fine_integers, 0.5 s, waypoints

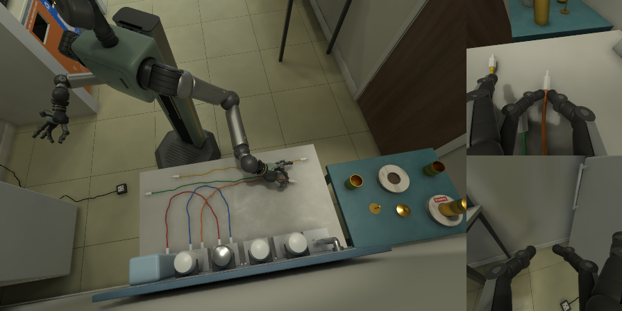R 438 -316 124, 88 32 -35, 34 -94 -1, 26, tips 0 -23 145, 23 102 129, 0 21 147, -23 103 129. L 118 820 38, -24 74 -63, 96 29 -2, 2, tips 0 13 145, 23 -81 144, 0 -6 146, -23 -96 134. Base. Camera 515 786 1138, -34 -21 -92, -43 90 -5
43751,-31621,12367,-23921,-4147,-16551,2625,0,-2288,14502,2303,10240,12911,0,2107,14670,-2303,10278,12880,11775,81992,3782,-13988,-18675,-6511,175,0,1307,14533,2303,-8087,14382,0,-637,14638,-2303,-9630,13397,0,0,0

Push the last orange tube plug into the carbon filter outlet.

43717,-31683,12318,-23894,-4124,-16558,2670,0,-2248,14495,2303,10239,12903,0,2063,14695,-2303,10257,12925,18817,82593,8467,-18624,-14327,-8231,0,0,-154,13940,2303,-7760,14553,0,1349,13651,-2303,-8297,14249,10,6,-3
